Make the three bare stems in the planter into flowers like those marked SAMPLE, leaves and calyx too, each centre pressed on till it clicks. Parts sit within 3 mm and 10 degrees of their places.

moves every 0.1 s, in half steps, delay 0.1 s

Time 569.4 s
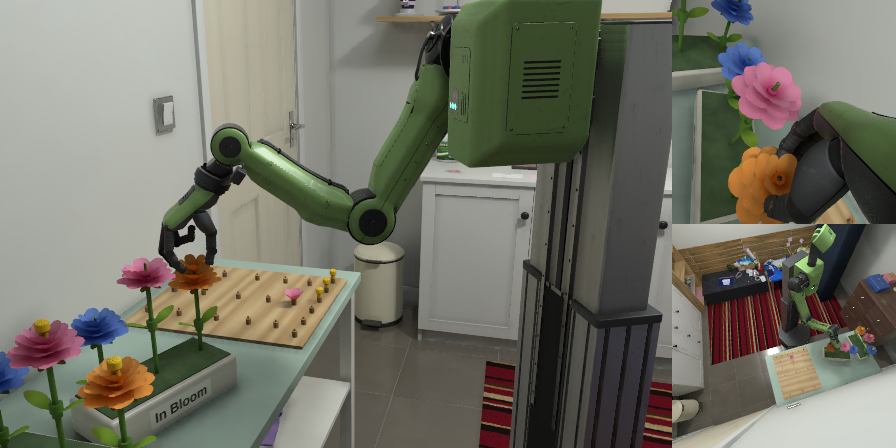C517 R434597503512599507404513474034t515522624i524571625m506571625r490540565e517581521

R504500500t500495500i500506500m500505500
Rt500495500
Rm500502500
R504500500
R504492500
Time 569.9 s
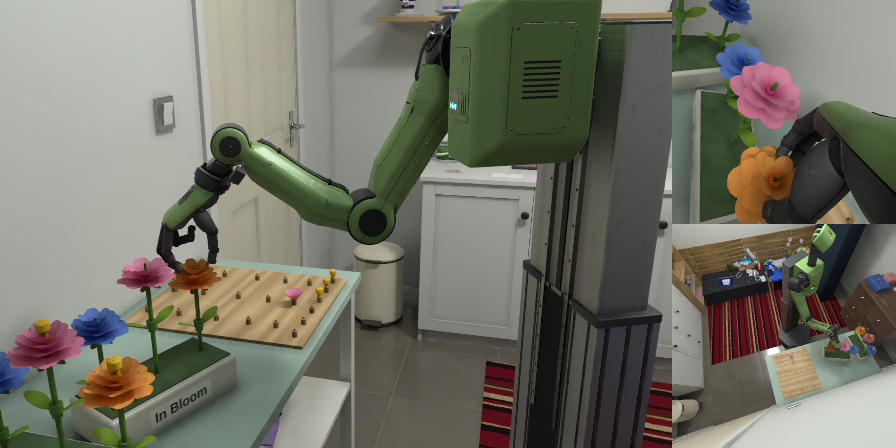C517 R434597503512599507404513474044t515517624i524577625m506576625r490540566e517581521

R504484500
R502476500
R502472500
R502466500
R504462500
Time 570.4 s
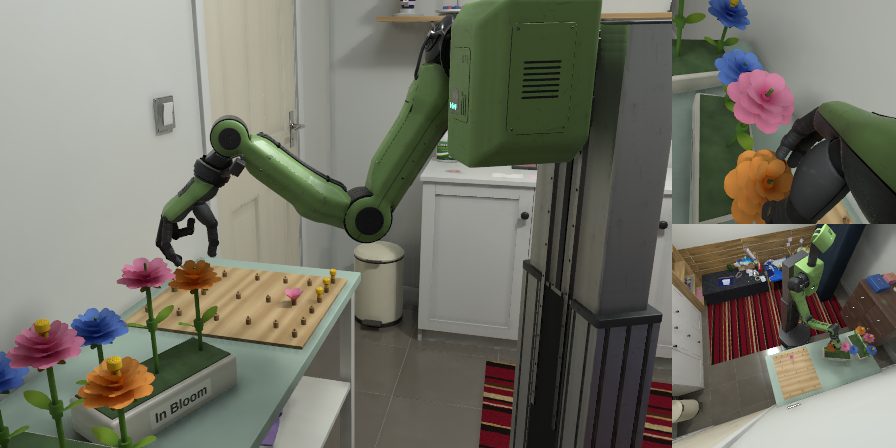C517 R434592504512599507404513474045t515517624i524577625m506577625r490540566e514580520

R504466500
R504474500
R504488500
hold
hold
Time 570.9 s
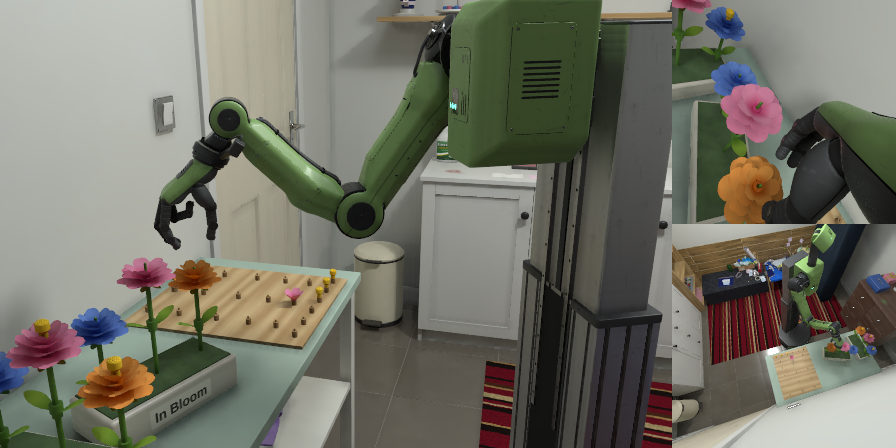C517 R435586504512599507404513474045t515517624i524577625m506577625r490540566e511578520

hold
B500500496
B500500483
B500500465
R504500503 B500500447
B500500436
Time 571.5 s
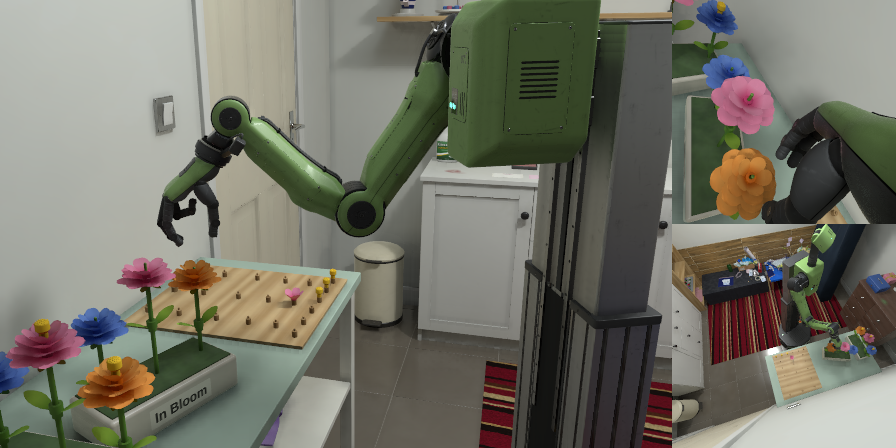C517 R435586510512599507403513478045t515517624i524577625m506577625r490540566e513578523

B501501431
B501501433
R502500498500500502500 B501501439
B501501451
B501501467
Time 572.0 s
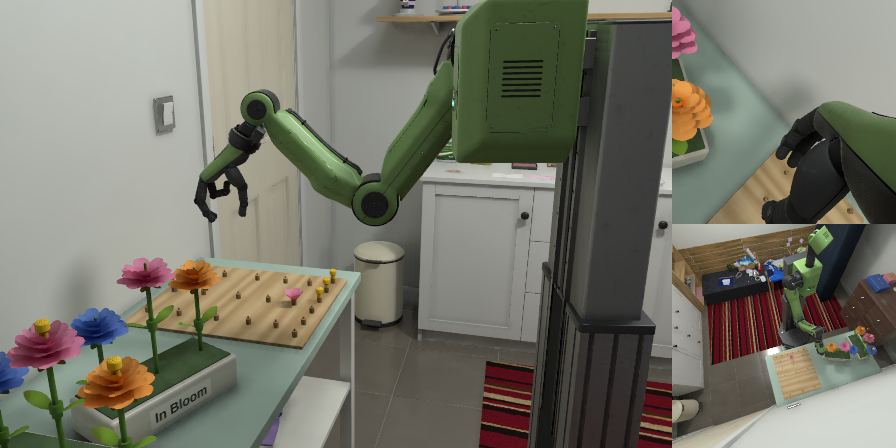C517 R444586544513599504401513501045t515517624i524577625m506577625r490540566e522578538

R504500498 B501501485
R501500494
hold
hold
hold
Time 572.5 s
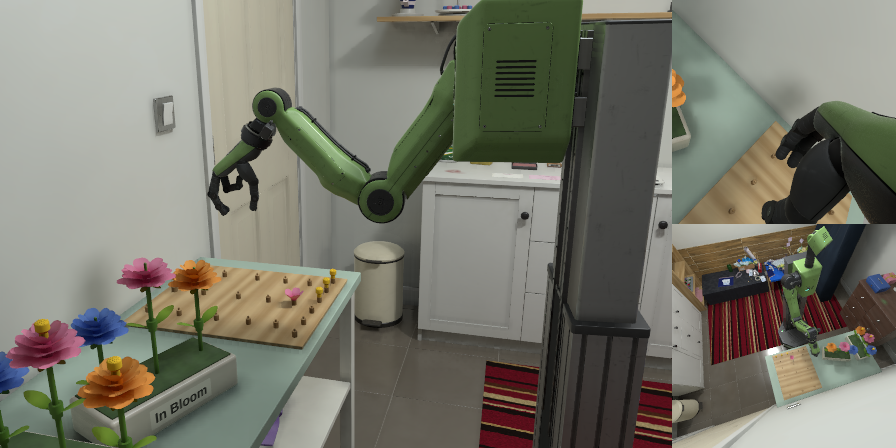C517 R447586552513599503401513507045t515517624i524577625m506577625r490540566e525578542

hold
Rt500499500i500501501 B500500500
Rt500493501i498509502m499491497
R504500498t500483501i495519501m498475480
Rt500476499i495521499m499468460
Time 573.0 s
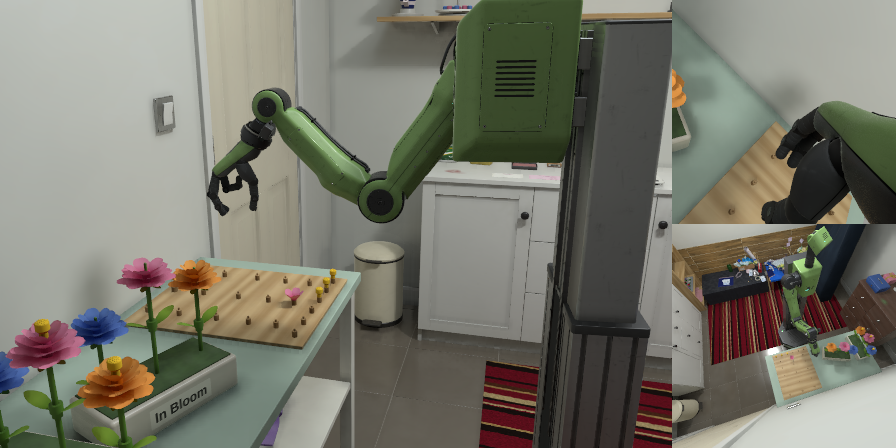C517 R447586552513599503401513507049t515513625i523583627m506571623r490540566e525578542

Rt500478498i494519497m501480460
Rm501493472
hold
Ri499501500m500499494
Ri499500500
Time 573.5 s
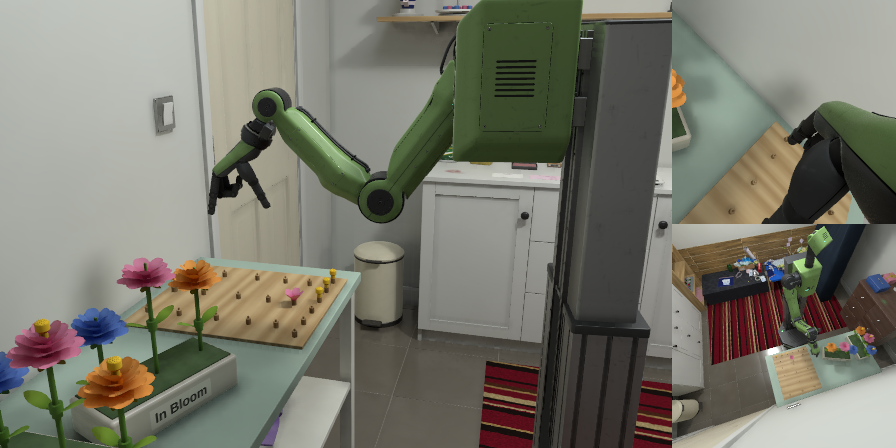C517 R447586552513599503401513507072t515488623i516606624m506544577r490540566e525578542

R504504500t500513502i499492502
R509512505500504502500t500517501i499488501
R514524512500508502500i500488501
R519536522500514500500t500510500i500489500
R524548533500518500500t500513500i500489500
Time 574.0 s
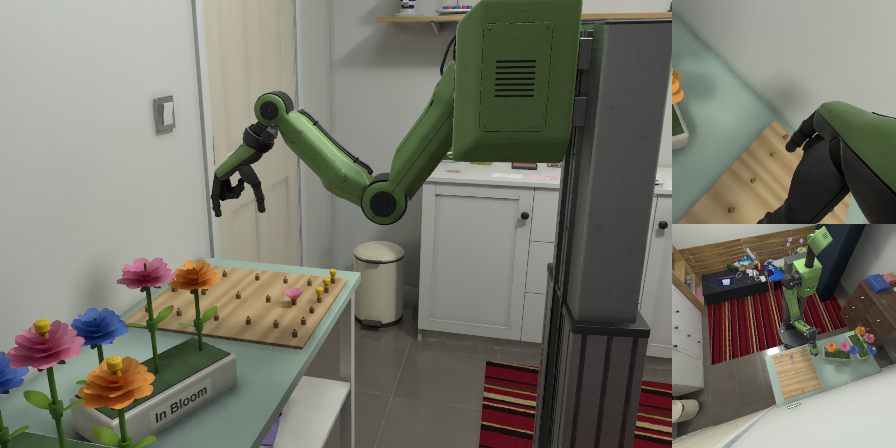C517 R448589553512599502401512510049t515504624i515592625m506544574r490540566e529580543

R531562542500524502500t500514500i500489500
R538570550500526502500t500512500i500489500
R545572555500528502500t500509500i500488500
R551574556502528504500t500499500i500498500
R556572558503526506500t501504499i501494499m501500497r500500498
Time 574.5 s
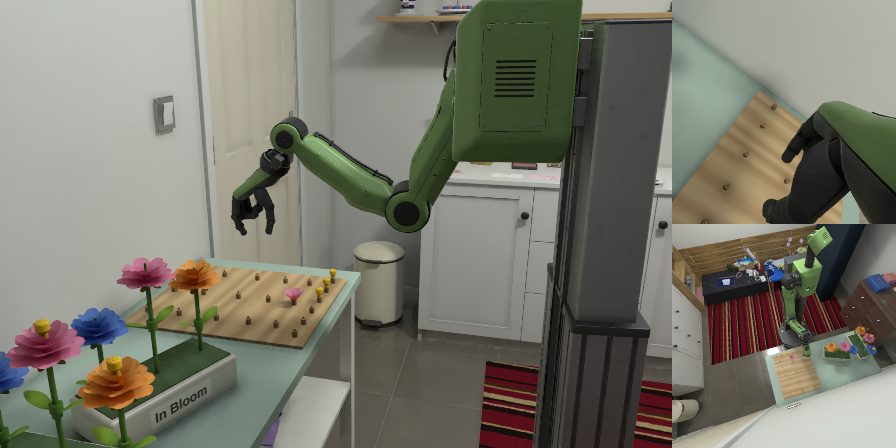C517 R457605565512599500406511532023t515521625i515575626m506543574r490540566e545587551

R560570557503526506500t500503500i500496500m501500500r500500501
R564566559503526506500t500503499i500494499r500500499
R568562558503524506500t500501500i500499500m500500502r500500501
R571560556503522506500t500502500i500497500m499500500
R573554551503520508500t500505500i500496500m500500497r500500498
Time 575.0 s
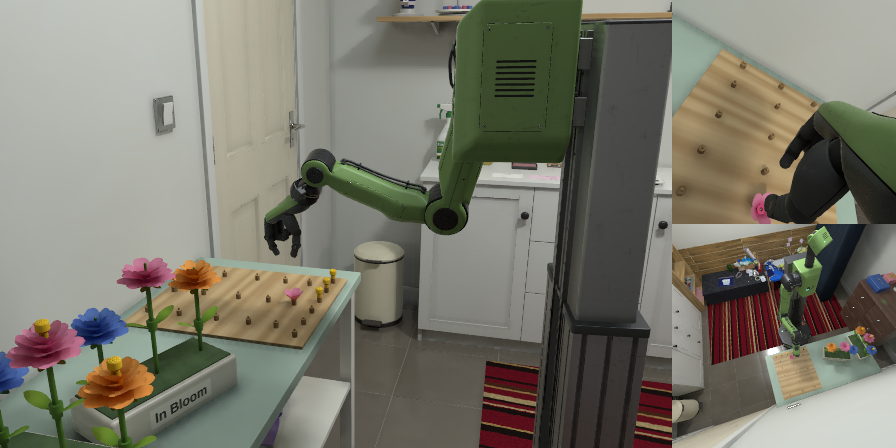C517 R470621577507600500414506550019t515523624i515570625m507543574r490540565e562589558

R570548548503518508500t500501500i500499500m499500500r500500501
R563538540501514508500t500498500i500502500m500500501r500500501
R554532532501512506500
R541522521500508504500i499501500
R530516514500506502500
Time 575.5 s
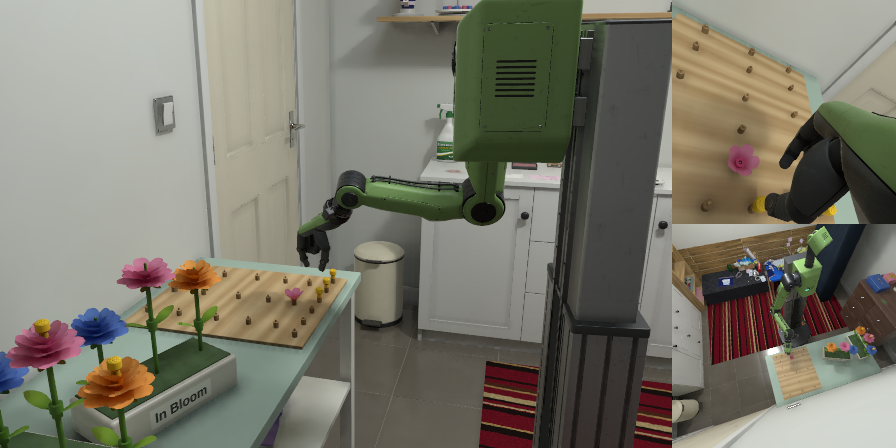C517 R486633588501600500422500563018t515523624i516570625m506543574r490540566e584586567

R519508510
R511504505
hold
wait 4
R502502502
hold
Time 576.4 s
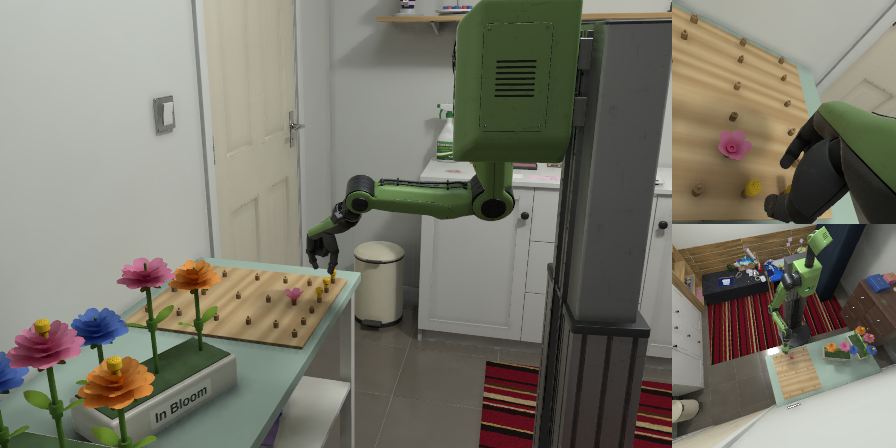C517 R489634590500600500423500564019t515523624i515570625m506543574r490540566e586585569

R502500502
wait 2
R502508500500498502500
R500516500500496502500
R498526498500494500500
R494530497500494500500
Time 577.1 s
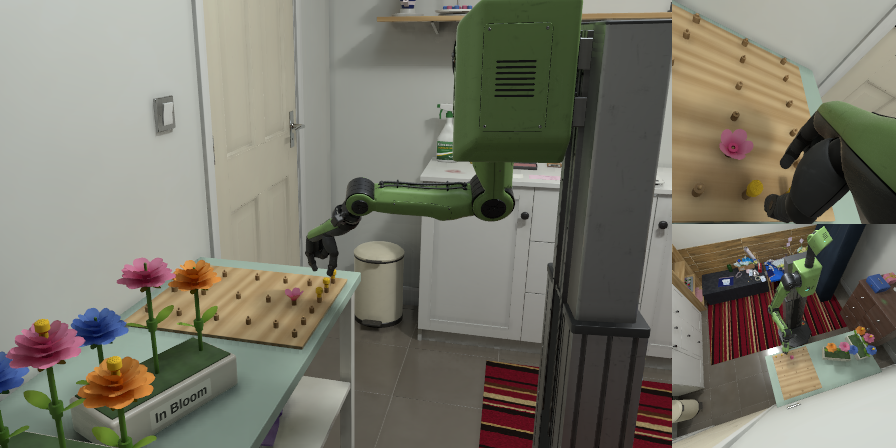C517 R488637590500600501422499562019t515523624i515570625m506543574r490540566e586586568

R493532495500494500500
R496528497500494500500
R500524498
R502520500500498502500
R504520500500498502500
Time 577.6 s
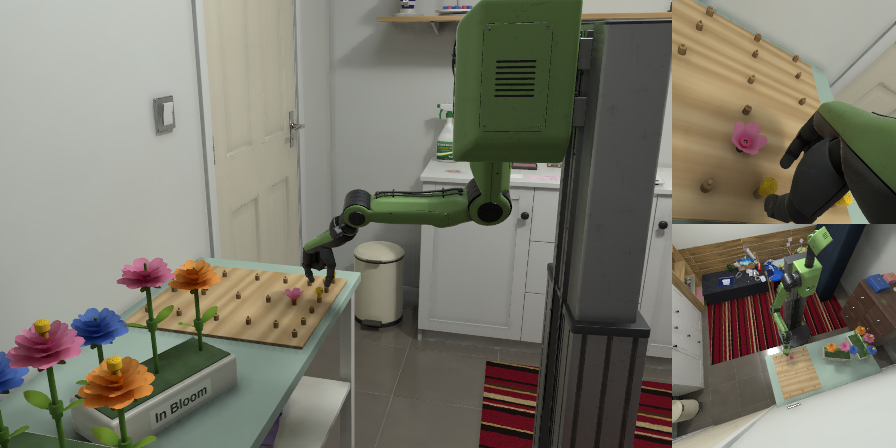C517 R487644589500600500419499559019t515523624i515570625m506543574r490540566e584587565

R504518498500498500500
R502518498500498500500
R502514500500498500500
R504510500
hold
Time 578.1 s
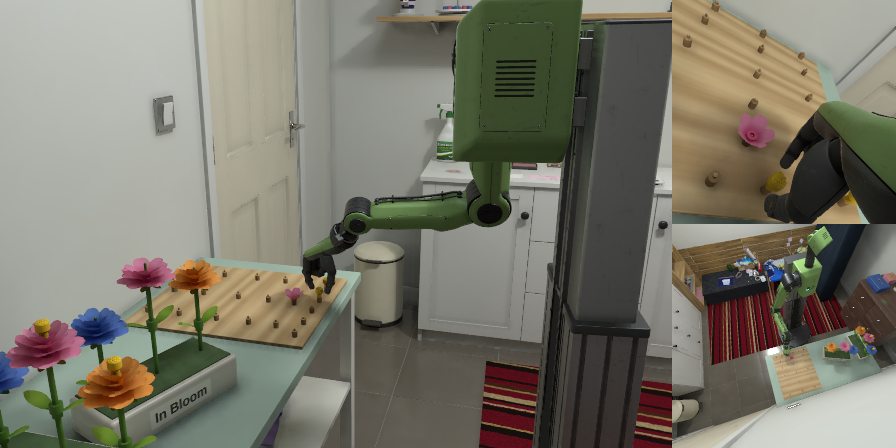C517 R487647589500600500418500558019t515523624i515570625m506543574r490540566e583588564

hold
Rt500503500i500496500
R502500500t500510500i501490500
Rt500504500i500496500m500500499r500500499
Rt500501500i500498500m500500501r500500499
Rt500503500i500497500r500500499
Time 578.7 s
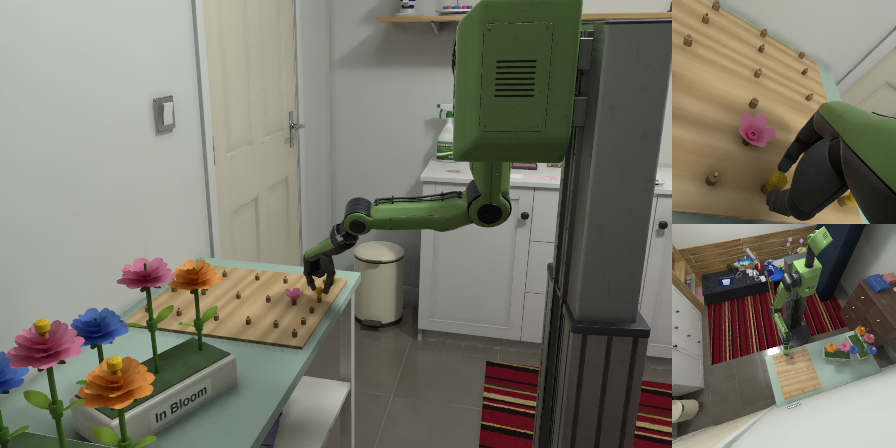C517 R487647589500600500418500558009t515529624i516563625m506543574r490540566e583588564

Rt500503500m500500501r500500501
Rt500504500r500500501
Rt500501500i500497500
Rt500505499i501494498m500500497r500500498
Rr500500497
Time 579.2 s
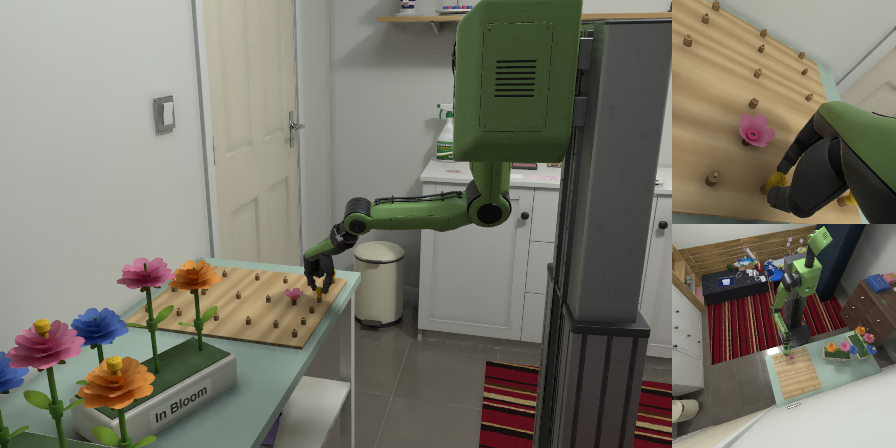C517 R487647589500600500418500558006t515531624i515561626m506543575r490540566e583588564

Rt501506498i501494498m500500497
R504496500m500500497r500500497
R504490500m500500497r500500497
R502486500500502500500m500500497
R502484500m500500497r500501498
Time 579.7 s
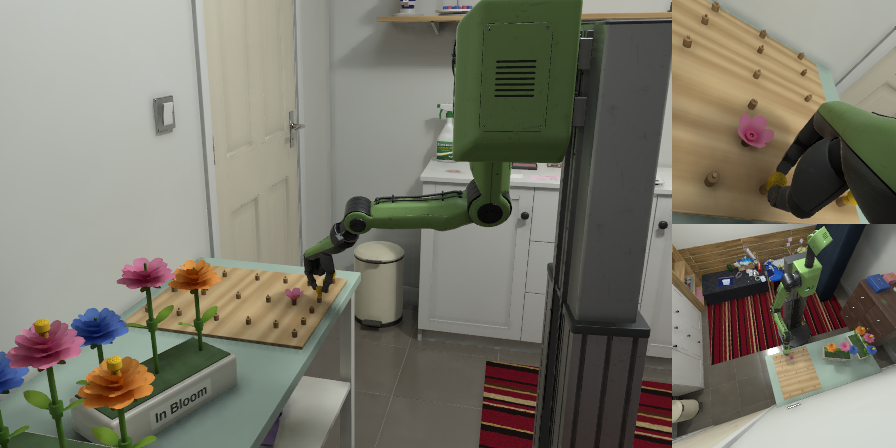C517 R487646589500600501418499558005t515532624i516560625m506544570r490540562e584587564

R502478500500504500500
R500470500500504500500
R494456499500506500500
R479448497
R451454492500500500500
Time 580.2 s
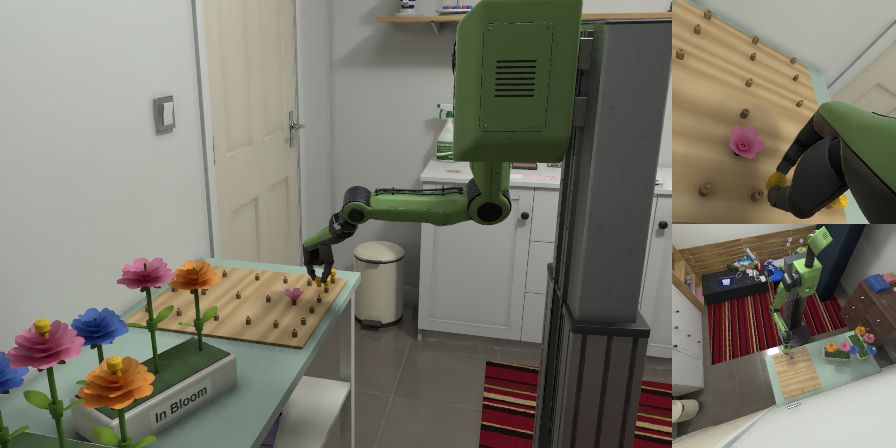C517 R486639589500600501420499560005t515532624i516560625m507544567r490541560e583587566

R420464488500494500500
R405466482500488500500
R402462476500484500500
R406458473500482500500
R410454471500482502500
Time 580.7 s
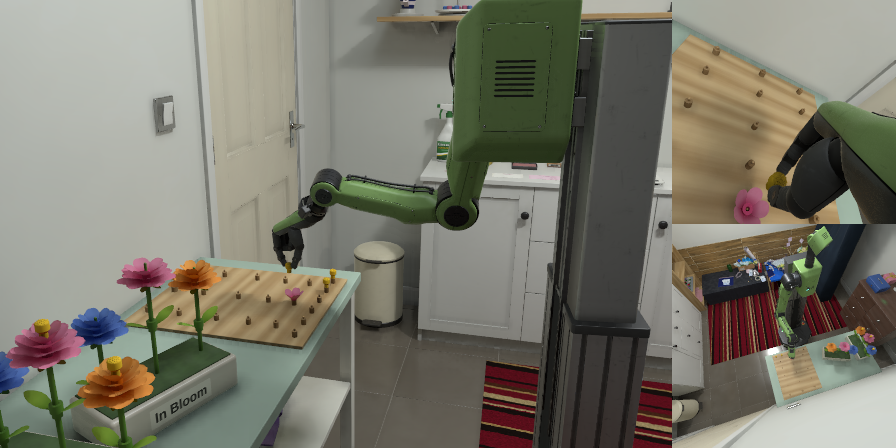C517 R467629585500600500417500555005t515532624i516560625m507544567r490541560e564589562

R413450468500482502500
R417446464500480500500
R420442460500480500500
R424438459500480500500
R428436457500480500500
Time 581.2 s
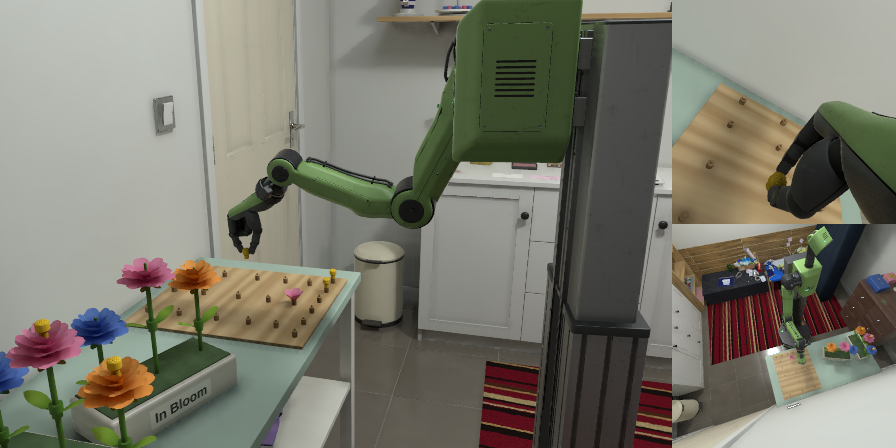C517 R441615575500600500408500539005t515532624i516560625m507544567r490541560e536583554

R432432454500480502500
R435430450500480502500
R441428449500480500500
R447428448500480500500
R453430449500482500500
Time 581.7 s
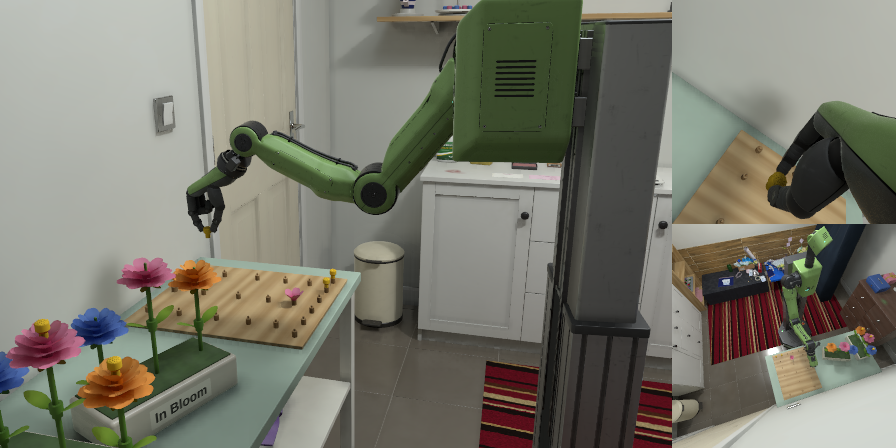C517 R425599564500600500403500523005t515532624i516560625m507544567r490541560e521574548

R462438454500484502500
R473448461500486502500
R484462470500490500500
R491474477500494500500
R496486486
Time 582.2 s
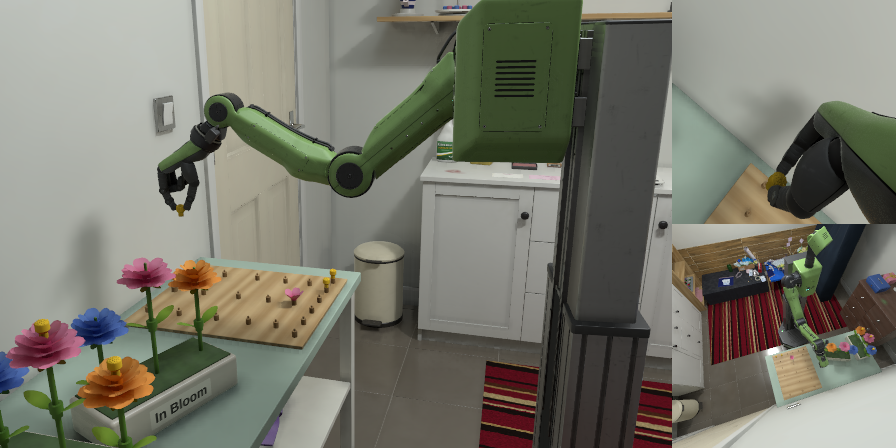C517 R415583553500600501400500510005t515532624i516560625m507544567r490541560e509564543

hold
hold
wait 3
R505500495
R505500495500500500500
hold
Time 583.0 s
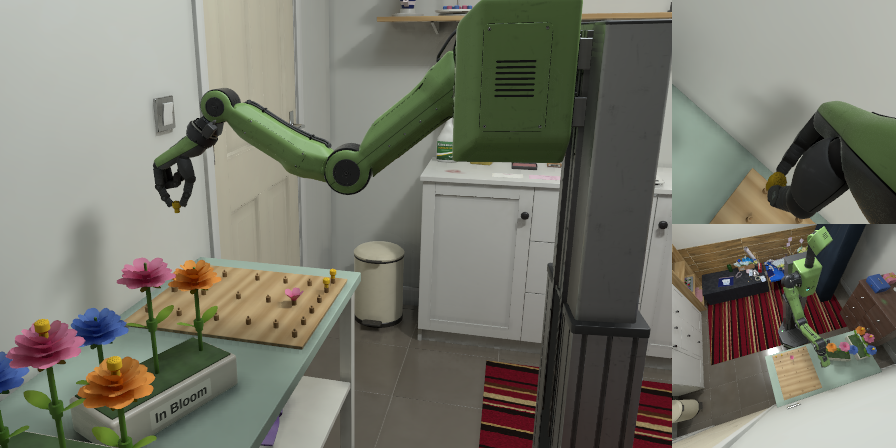C517 R415582552499600500400499509005t515532624i516560625m507544567r490541560e509563543

hold
B500500503
B500500514
B500500531
R501500494 B500500547
R501500492 B500500560
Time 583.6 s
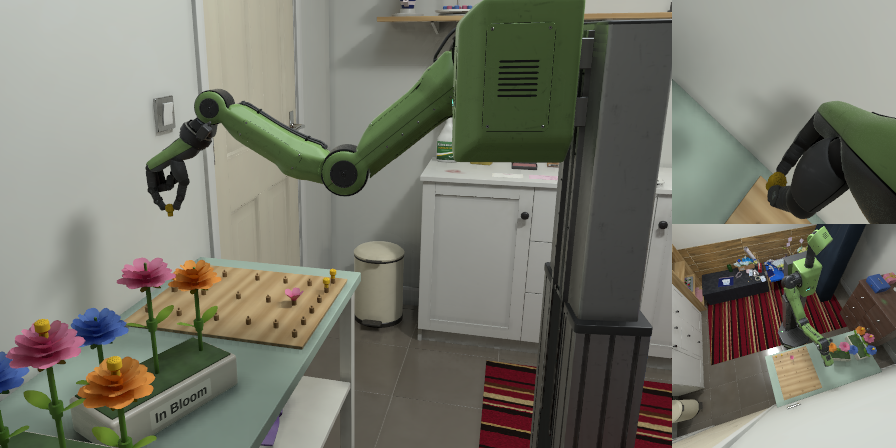C517 R411582540499600500400499501005t515532624i516560625m507544567r490541560e505563537

B500500569
R505498495 B500500575
B500500576
B500500572
B500500565
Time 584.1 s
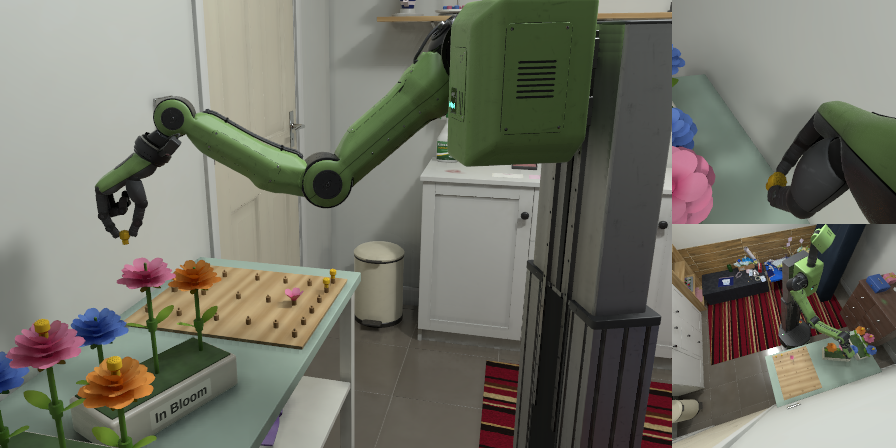C517 R404582493500600500403500475005t515532624i516560625m507544567r490541560e496563515

B499500553
R506500501 B499500540
B499500526
R506500501
R504502501
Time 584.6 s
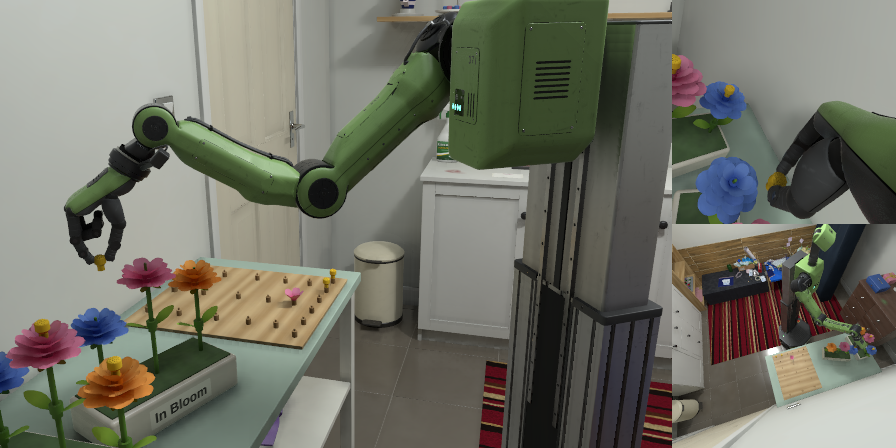C517 R405582471499600500407500464005t515532624i516560625m507544567r490541560e494563505

hold
R504500500
hold
hold
hold
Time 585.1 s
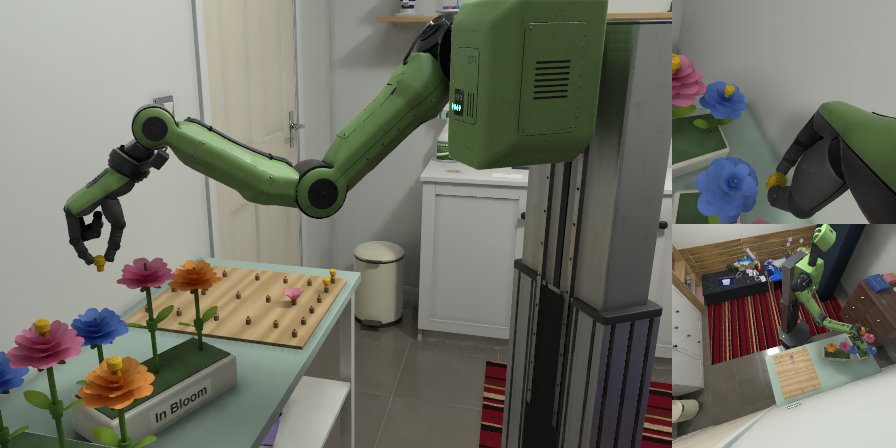C517 R405582471499600500407499464005t515532624i516560625m507544567r490541560e494563505

R507506493500498500500
R508514485500496500500
R506526471500494498500
R503536463500494498500
R504544465498494498500
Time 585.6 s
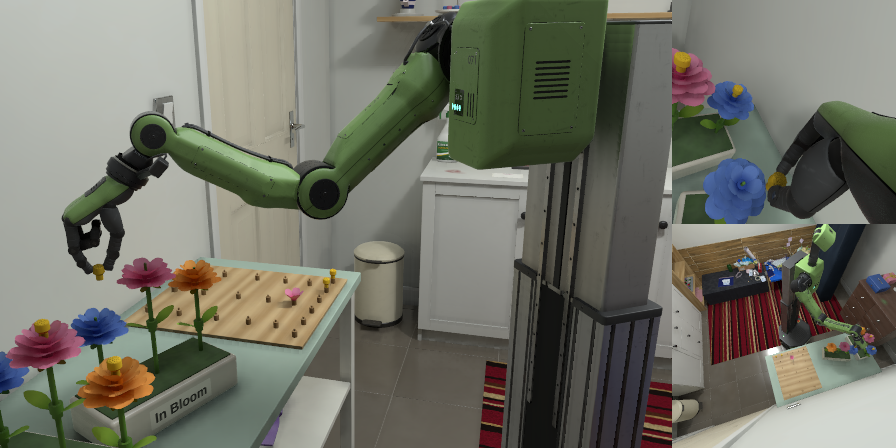C517 R405587467501600500408501460005t515532624i516560625m507544567r490541560e494563502

R505548473500496500500
R506542483
R507530491500498502500
R508514497
hold
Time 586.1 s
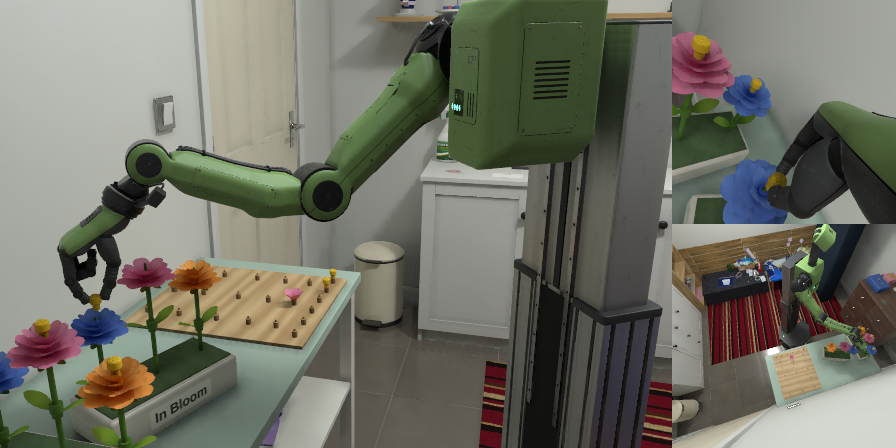C517 R405596463501600500409501458005t515532624i516560625m507544567r490541560e496564501

R508500497
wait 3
R508498497
R507498495
R507498495
hold
hold
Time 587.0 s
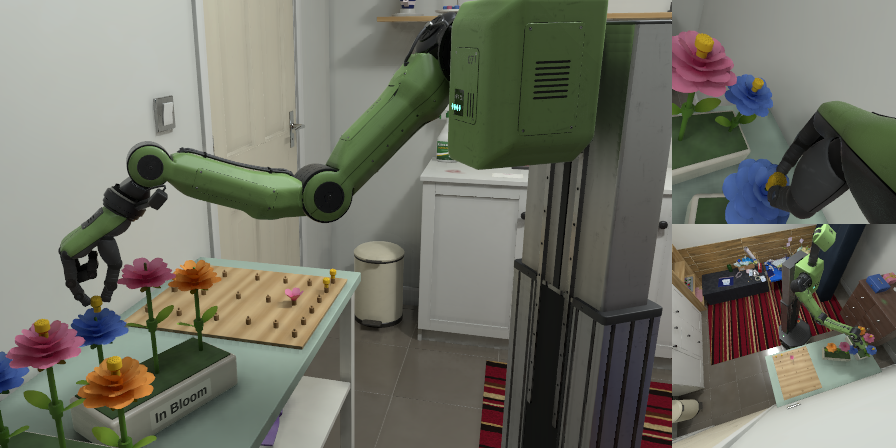C517 R405596463501600500409500458005t515532624i516560625m507544567r490541560e496564501

hold
R504502500500502500500
R500506500
R500508500500502500500
R504508498
R506508497
R506508499500502502500
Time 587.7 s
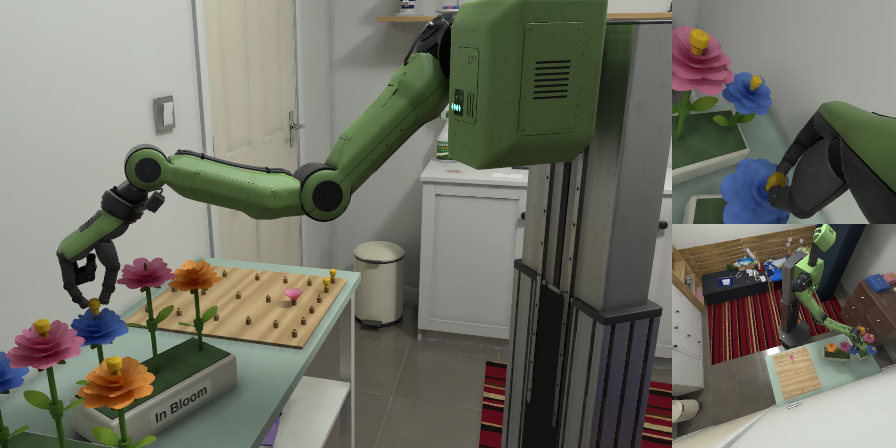C517 R404598463501600499409500459005t515532624i516560625m507544567r490541560e495564501

R504506500
R506506499
R506506497500500500500
hold
hold
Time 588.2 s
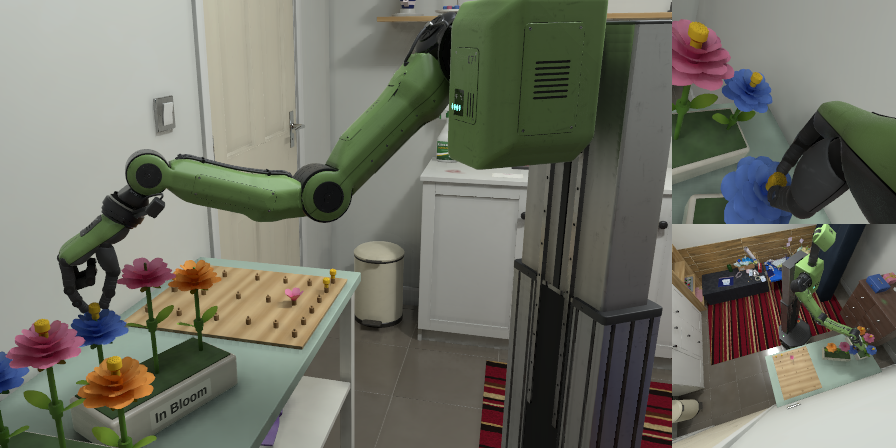C517 R404600464500600499409500459005t515532624i516560625m507544567r490541560e496564502

R508500497
hold
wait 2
Rt502508498i501493498r500500499
R506504499t503514496i502487496m500501499
R506508499t503520494i503482493m500501498r500501498
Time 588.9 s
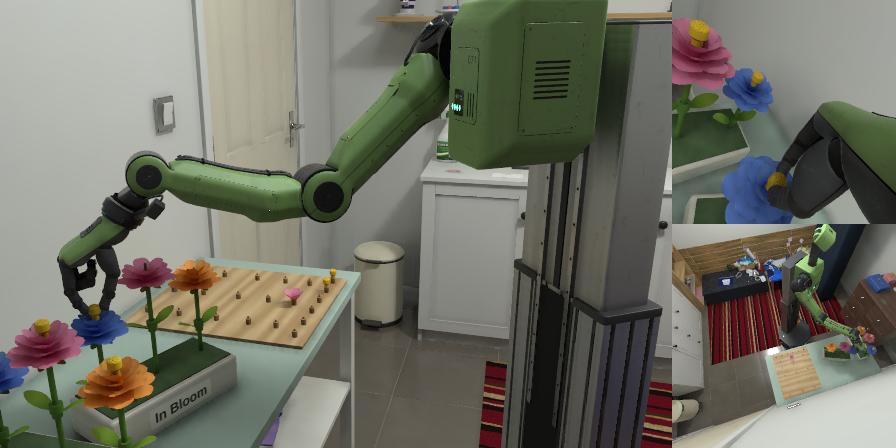C517 R404600463500600499409500459005t516532624i516560625m507544567r490541559e496564502

R508512499i503481493m500500497r500501498
R508512499m500500497r500501498
R508516499r500501498
R508522499m500501499
R508526499
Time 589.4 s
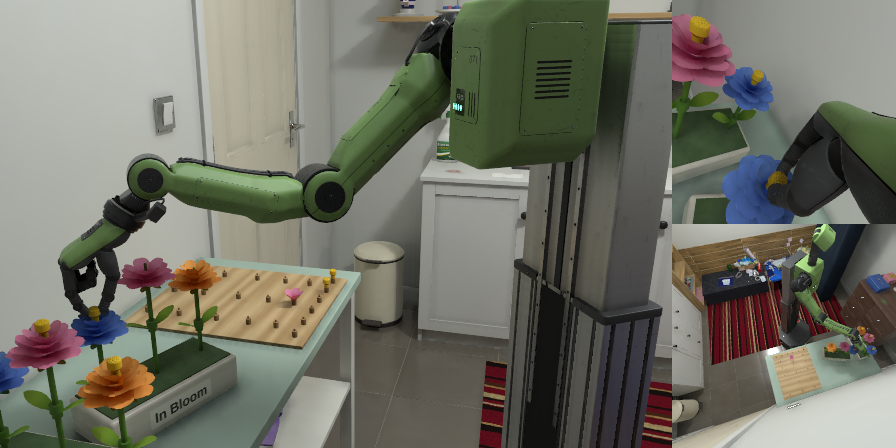C517 R404601463499600499409499460004t516533624i516559625m507544563r490543556e496565502

hold
hold
R506516497
R508510497
R508504497
R508498497
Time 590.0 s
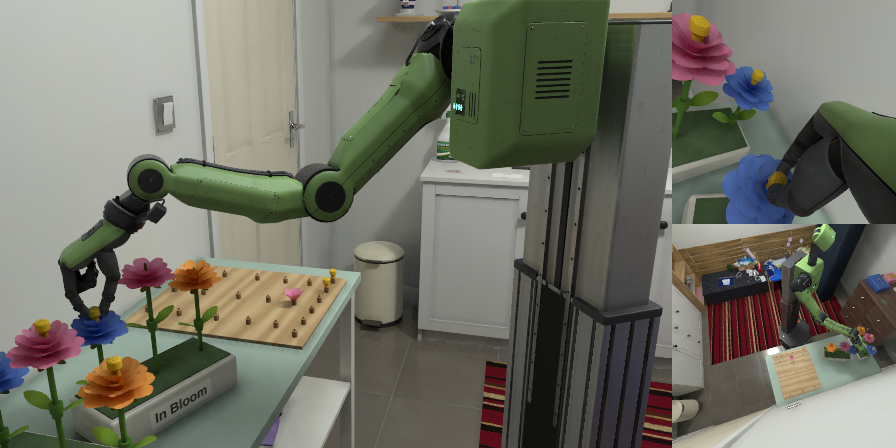C517 R404601464500600499409499460004t516533624i516559625m507545563r490543556e496565502

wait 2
Rt501516495i503484494m500500499
R506498497t500511497i502488496
R506496497t500508497i502491497
R508494497t500507498i501493498
R508492497t500505498i501494498m500500501
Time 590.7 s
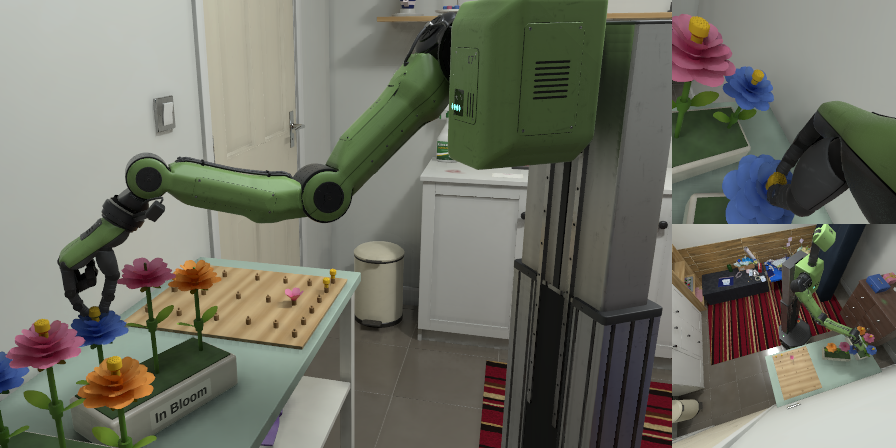C517 R404601464501600499409500460005t516532624i516560625m507545562r490543556e496565502

R508492497t499504499i500495499m500499502r500499501
Ri500496499m500499503r500499502
R508492497t499503499m500499504r500499503
Ri500496499m500500504r500499503
Rt501502500i501497499r500499503
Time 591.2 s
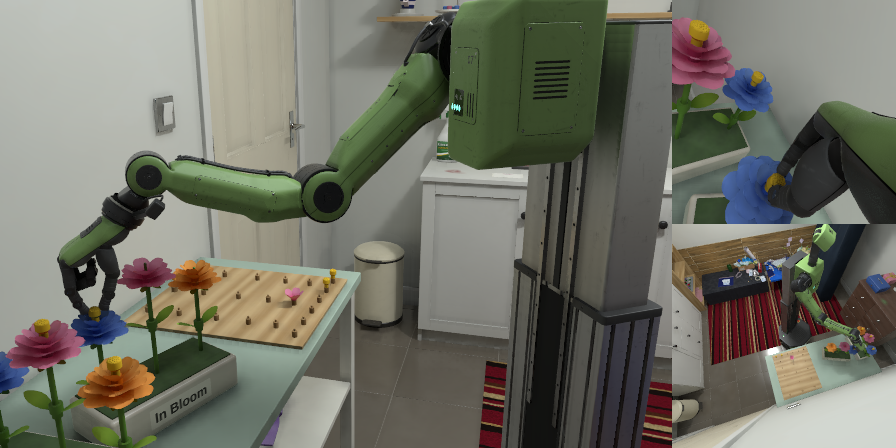C517 R404599463500600499409500459004t515533624i516560626m507544567r490542559e496564502

Ri500498499
Rt501500500i500499500m500500499r500500499
Rt500499500i500501500r500501498
Rt500497500i500503500
Rt500496500i500504500
Rt500495500i499505500
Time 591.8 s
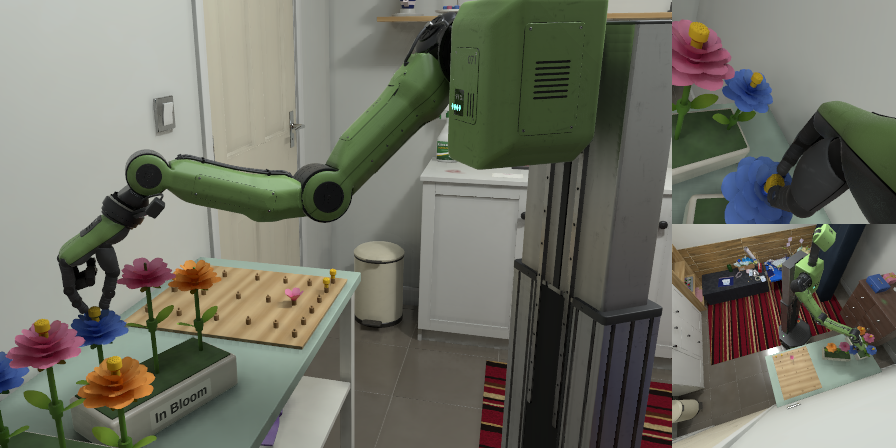C517 R404599463500600499409500459008t515530624i516562625m507544567r490542559e496564502

Rt500497500i499506500m500500502r500499503
Rt500498500m499501503r500499505
Ri500502500m499501504r500499505
Rr500499504
R506498499m500500502
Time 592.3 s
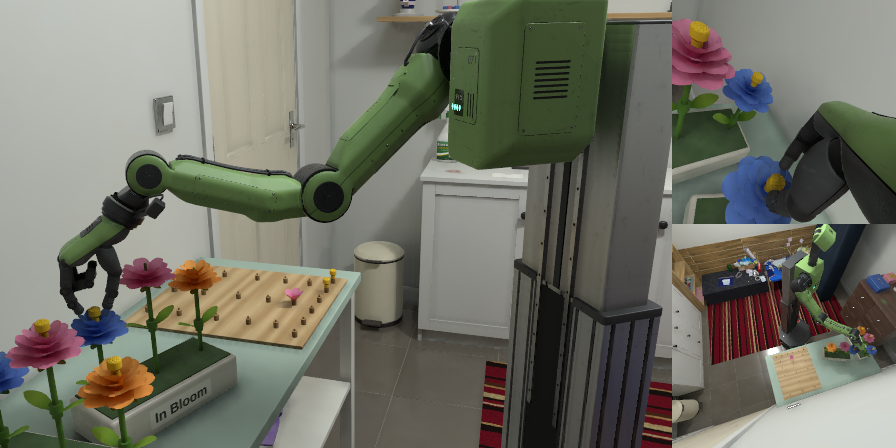C517 R404600463500600499409500459014t515527624i515568626m506545570r490541564e496564502

R506490499m500500502r500500502
R506482497r500500501
R506474497m500500502
R508470497
R506462497
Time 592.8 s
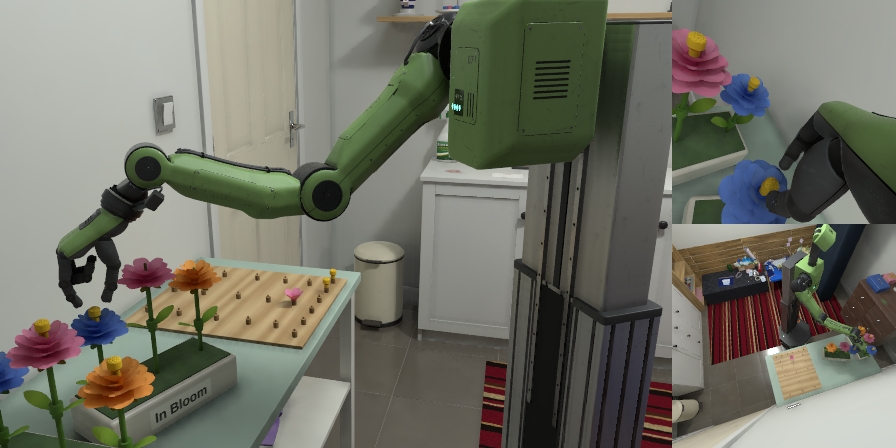C517 R404595464500600499409500459014t515527624i515568626m506544573r490540566e495564501

R506456497m500499501
R506452497
R506452497
R508460497
R508472497
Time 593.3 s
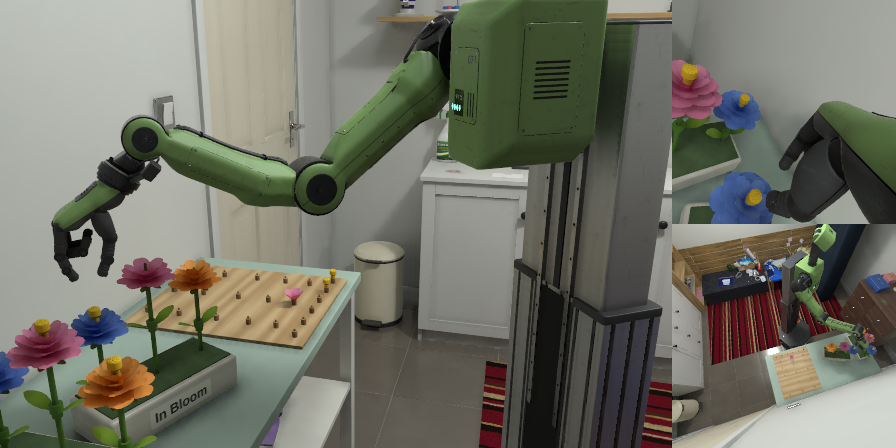C517 R404585464500600499409500459014t515527624i515568626m506543574r490540566e493561501

R508486497
hold
hold
hold
B500500496
B500500484
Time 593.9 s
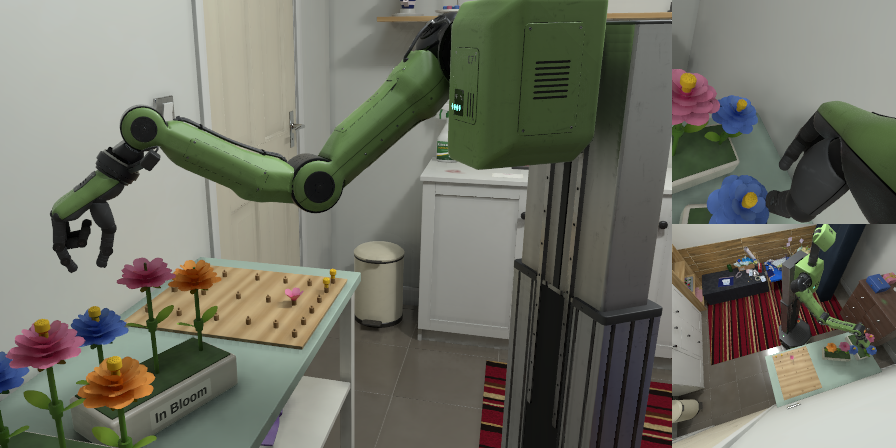C517 R404582464500600499409500459014t515527624i515568626m506543574r490540566e492560500

B500500465
R506500501 B501500447
R506500503 B501500435
R506500501 B500500428
B499500425
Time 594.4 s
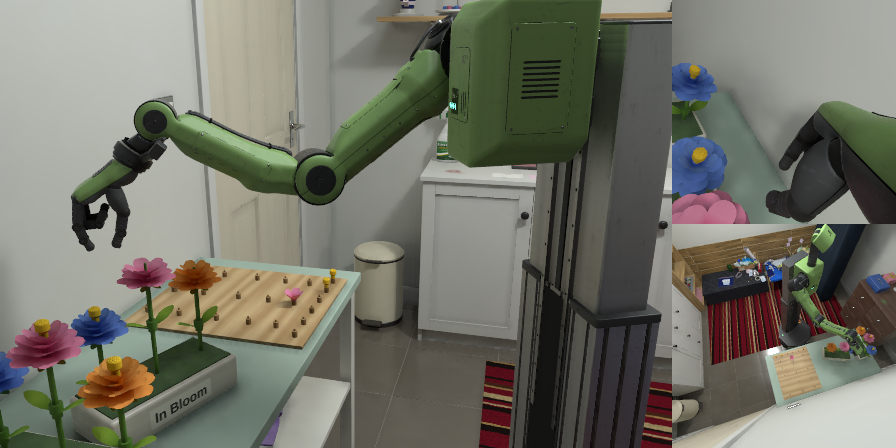C517 R401582496500600499403500476014t515527624i515568626m506543574r490540566e495560516

B499501432
B500501445
R505500493 B500501461
B501501479
R501502492
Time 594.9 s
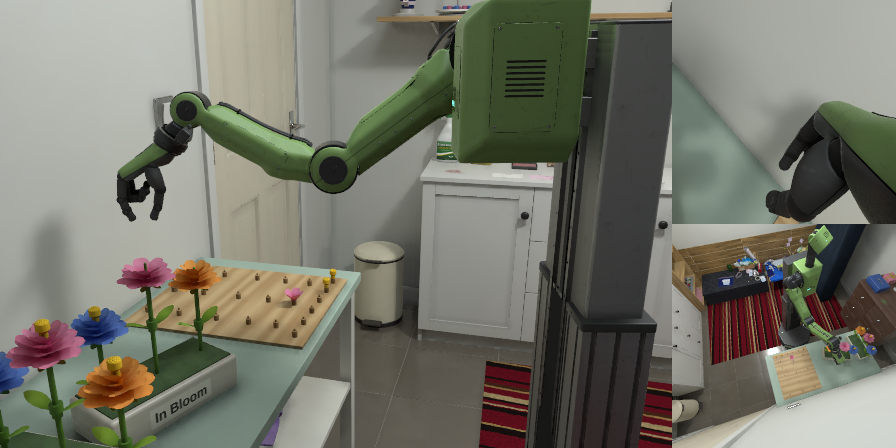C517 R406582528500600499400500494014t515527624i515568626m506543574r490540566e501560532

R503500492
hold
hold
hold
R508500497 B500500500
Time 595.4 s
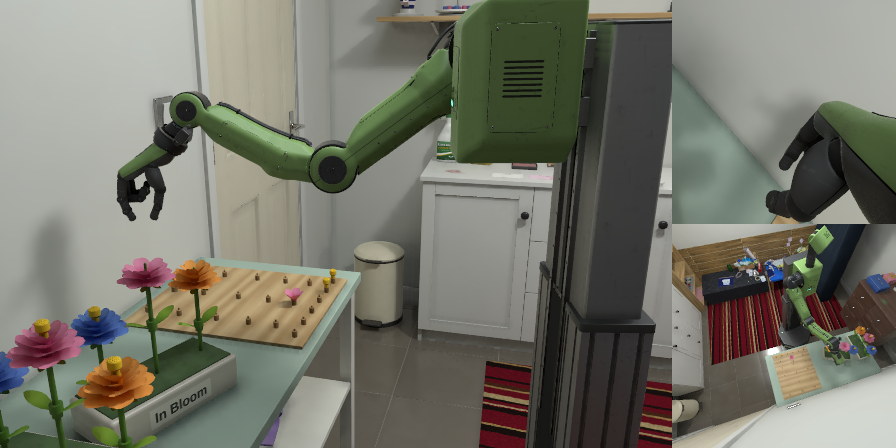C517 R405582527500600499400500493014t515527624i515568626m506543574r490540566e501560531

Rt500498501i500502501m500500502
Rt500489502i500512502m499500513
Rt500476502i503524501m498516536
Rt500468499i506531498m499546547
Rt500472497m499559536
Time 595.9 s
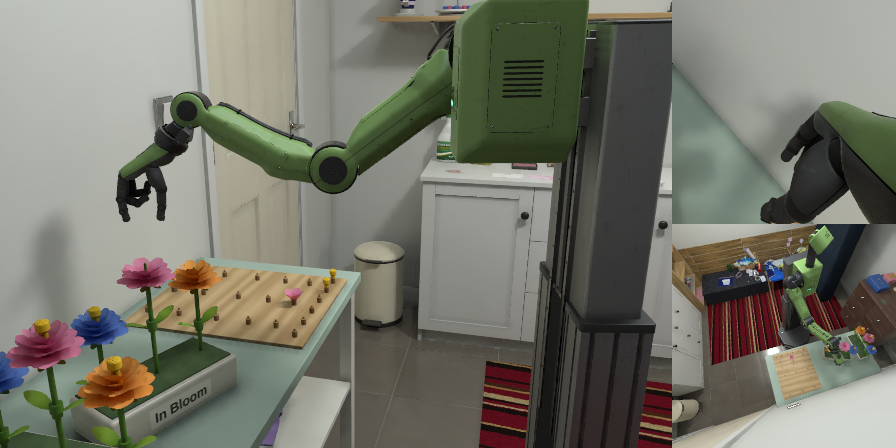C517 R406582527500600499400500493055t515505626i518591627m504558611r490540566e501560531

Ri506515497m502542514
Rm502524501
hold
Ri500498501m500501500
R508504497500502500500t500508501i500487501m500488500
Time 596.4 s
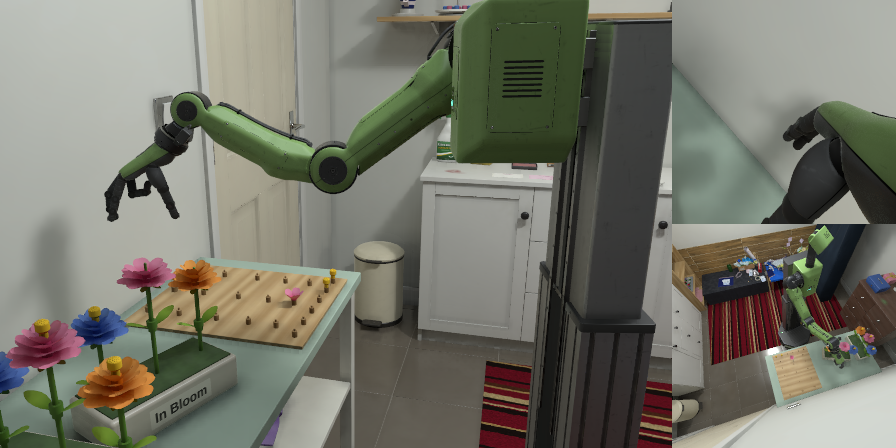C517 R406582527500600499400500493096t515488623i524606624m506606625r490540566e501560531

R512512502500504500500t500511501i500485501m500488500
R518526516498508500500t500514501i500488500m500489500
R524538527498512498500t500512500i500489500m500488500
R531552542498518498500t500511500i500495500
R539562554498522498500t500506500i500496500m500495500
